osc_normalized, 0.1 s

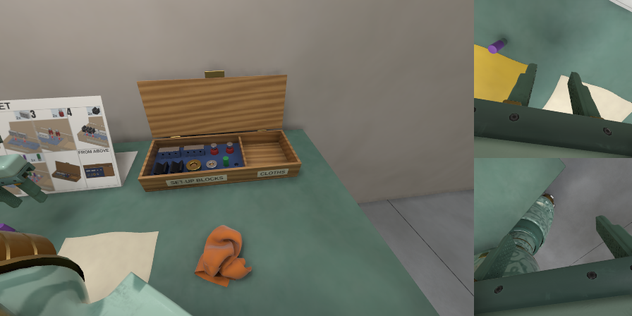R 297 -285 1107, 0 0 -100, 0 -100 0, 110. L 146 606 982, -1 0 -100, 66 -75 0, 44. Base. Head 26 43. Camera 154 36 1345, 66 32 -68, 43 -90 0

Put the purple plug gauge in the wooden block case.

[0.000, 0.000, 0.000, 0.000, 0.000, 0.000, -1.00, -0.093, 0.085, -0.005, 0.005, -0.006, 0.012, 0.21, 0.000, 0.000, 0.000, 0.000, 0.000]
